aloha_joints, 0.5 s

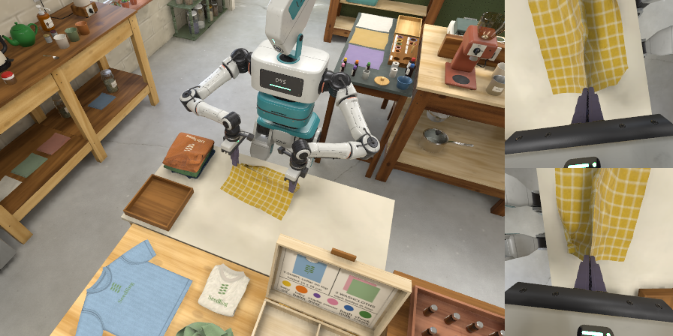R joints 68 30 -70 107 -106 101 -12, 421 -103 883, 0 3 -100, 99 -12 0, 2. L joints 63 41 -61 103 -107 102 -42, 457 194 882, 0 -4 -100, -99 11 0, 2. Torso joints 355. Base. Camera 1292 377 2018, -59 -26 -76, -41 91 0
[1.095, 0.721, -1.069, 1.803, -1.859, 1.778, -0.725, 0.02, 1.180, 0.530, -1.223, 1.867, -1.852, 1.771, -0.207, 0.02, 0.355, 0.000, 0.000, 0.000]

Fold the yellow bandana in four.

[1.259, 0.754, -1.119, 1.798, -1.692, 1.784, -0.670, 0.02, 1.330, 0.577, -1.237, 1.859, -1.693, 1.751, -0.254, 0.02, 0.354, 0.000, 0.000, 0.000]
